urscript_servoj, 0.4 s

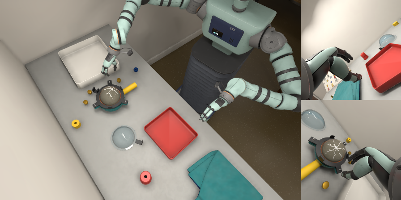R joints 98 69 -91 76 97 -57 54, 671 -332 155, 0 -1 -100, 100 -6 0, 35, tips 13 16 105, 18 63 105, 3 64 106. L joints 51 66 -41 128 35 -79 93, 560 200 170, 55 -5 -83, -83 7 -55, 50, tips 13 -8 104, 18 -70 106, 3 -71 105. Torso joints 195. Base. Camera 1000 239 979, -36 -31 -88, -67 75 1
servoj([1.7054, 1.2009, -1.5818, 1.3181, 1.6884, -0.9944, 0.9477]) # right
rq_move(143) # right
set_thumb([0.013, 0.016, 0.105]) # right
set_index([0.018, 0.063, 0.105]) # right
set_middle([0.003, 0.064, 0.106]) # right
servoj([0.8853, 1.1479, -0.7123, 2.2347, 0.6035, -1.3713, 1.6304]) # left
rq_move(96) # left
set_thumb([0.013, -0.008, 0.104]) # left
set_index([0.018, -0.070, 0.106]) # left
set_middle([0.003, -0.071, 0.105]) # left
set_torso([0.195])
set_base([0.000, 0.000, 0.0000])

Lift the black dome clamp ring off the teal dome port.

servoj([1.7113, 1.2163, -1.5831, 1.3432, 1.6810, -0.9974, 0.9622]) # right
set_thumb([0.013, 0.015, 0.105]) # right
servoj([0.8815, 1.1551, -0.7066, 2.2514, 0.6073, -1.3825, 1.6383]) # left
rq_move(95) # left
set_thumb([0.013, -0.007, 0.105]) # left
set_index([0.018, -0.070, 0.105]) # left
set_base([0.001, 0.000, -0.0001])
